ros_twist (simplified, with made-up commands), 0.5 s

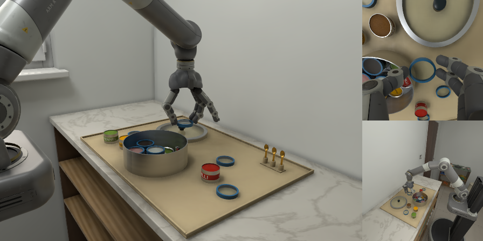R 662 112 980, 1 0 -100, 92 -39 1, 55, tips 0 -40 175, 30 35 177, 0 38 178, -30 106 170. Base. Camera 25 -630 1300, 61 73 -32, 77 -64 1

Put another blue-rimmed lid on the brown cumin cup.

twist: {linear: {x: -0.102, y: 0.193, z: -0.021}, angular: {x: 0.00, y: 0.00, z: 1.21}}
gripper: {position: 0.040}
thumb: {thumb_x: 0.000, thumb_y: 0.000, thumb_z: 0.000}
index: {index_x: 0.000, index_y: 0.000, index_z: 0.000}
middle: {middle_x: 0.000, middle_y: 0.000, middle_z: 0.000}
ring: {ring_x: 0.000, ring_y: -0.003, ring_z: 0.002}
cmd_vel: {linear: {x: 0.000, y: 0.000}, angular: {z: 0.000}}
